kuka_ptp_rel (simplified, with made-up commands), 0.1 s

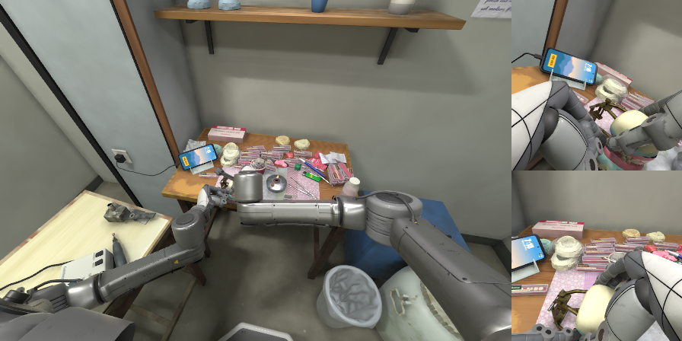R joints 61 14 -84 96 13 -76 131, 601 185 63, 14 48 -87, 96 -27 0, 61, tips 12 13 134, 25 90 135, 7 90 135, -11 83 131. L joints 4 42 -45 113 -34 -50 146, 576 214 34, 64 -56 -52, -68 -73 -5, 0, tips 22 -47 87, 19 -51 134, 7 -47 81, -10 -44 71. Torso joints 682. Camera 132 17 633, 69 14 -71, 19 -98 0

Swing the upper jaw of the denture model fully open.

R: PTP_REL {A1 0.01, A2 -0.01, A3 0.01, A4 -0.08, A5 0.05, A6 0.06, A7 -0.03}
R: GRIP(46.0)
L: PTP_REL {A1 -0.04, A2 -0.21, A3 0.07, A4 -0.53, A5 -0.23, A6 0.40, A7 0.16}
